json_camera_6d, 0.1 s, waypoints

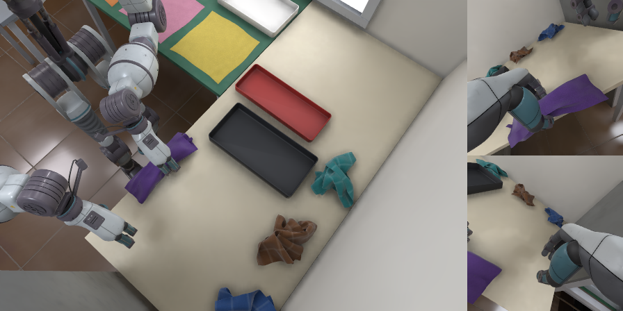R -322 204 920, -1 34 94, 83 53 -18, 39, tips 21 28 153, 30 88 155, 6 88 155. L -242 27 1076, -1 35 94, -77 -60 22, 43, tips 22 -27 153, 30 -90 154, 5 -91 155. Base. Camera 1047, 0 -34 -94
{"right": {"position": [-0.322, 0.204, 0.920], "rotation": [0.564, -0.775, 0.284, 0.826, 0.533, -0.184], "gripper": 0.039, "thumb": [0.021, 0.028, 0.153], "index": [0.030, 0.088, 0.155], "middle": [0.006, 0.088, 0.155]}, "left": {"position": [-0.242, 0.027, 1.076], "rotation": [-0.640, 0.717, -0.276, -0.768, -0.603, 0.216], "gripper": 0.043, "thumb": [0.022, -0.027, 0.153], "index": [0.030, -0.090, 0.154], "middle": [0.005, -0.091, 0.155]}, "base": [0.000, 0.000, 0.000]}

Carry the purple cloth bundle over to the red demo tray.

{"right": {"position": [-0.322, 0.204, 0.920], "rotation": [0.564, -0.775, 0.284, 0.826, 0.533, -0.184], "gripper": 0.038, "thumb": [0.022, 0.029, 0.153], "index": [0.030, 0.088, 0.155], "middle": [0.006, 0.088, 0.154]}, "left": {"position": [-0.243, 0.025, 1.077], "rotation": [-0.647, 0.712, -0.273, -0.762, -0.609, 0.220], "gripper": 0.029, "thumb": [0.022, -0.035, 0.151], "index": [0.030, -0.086, 0.154], "middle": [0.006, -0.087, 0.153]}, "base": [0.000, 0.000, 0.000]}
